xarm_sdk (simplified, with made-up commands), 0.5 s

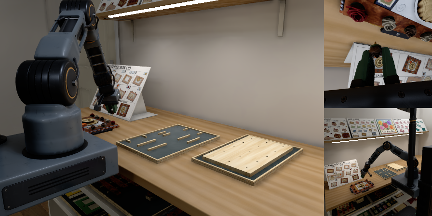R 494 414 880, 40 29 -87, -61 79 -1, 17. Base. Camera -180 -663 1165, 66 71 -22, 73 -68 -1
arm.set_servo_cartesian([493.9, 413.5, 879.5, -179.4, 29.8, -142.3])
arm.set_gripper_position(150)
base.move(0.0, 0.0, 0.0)

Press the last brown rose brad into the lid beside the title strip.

arm.set_servo_cartesian([444.8, 530.2, 874.4, -179.9, 31.5, -133.9])
arm.set_gripper_position(117)
